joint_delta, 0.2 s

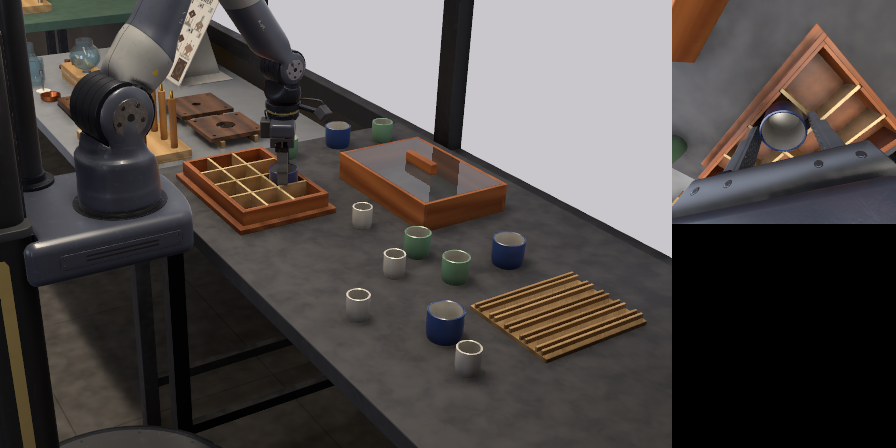R joints -11 39 107 0 34 -138, 427 73 57, 1 0 -100, -51 -86 -1, 68. Torso joints 566. Base. Camera -392 -1458 790, 47 76 -44, 86 -52 3

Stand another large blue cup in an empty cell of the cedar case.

R499481499500520501500 B500500500
